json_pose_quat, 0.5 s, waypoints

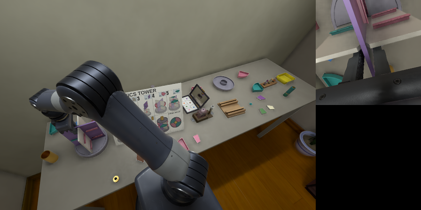R 456 374 170, 0 0 -100, -100 2 0, 17. Base. Camera 11 125 760, 57 -25 -78, -39 -92 0
{"arm": {"position": [0.456, 0.374, 0.170], "rotation": [0.001, -0.701, 0.714, 0.001], "gripper": 0.017}, "base": [0.000, 0.000, 0.000]}

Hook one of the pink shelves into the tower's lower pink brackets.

{"arm": {"position": [0.457, 0.369, 0.216], "rotation": [0.008, -0.688, 0.726, 0.004]}}
